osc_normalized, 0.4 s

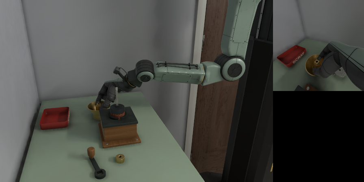R 597 -163 57, 60 9 -79, 13 -99 -1, 21, tips 19 28 148, 20 84 150, 8 53 83, -13 49 75. Camera 704 761 504, -26 -89 -38, -96 28 0

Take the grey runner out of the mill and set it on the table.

[-0.026, 0.028, 0.103, 0.004, -0.009, 0.146, 0.56, -0.001, -0.024, 0.000, 0.000, 0.024, 0.000, 0.000, -0.003, 0.022, 0.000, -0.001, 0.012]
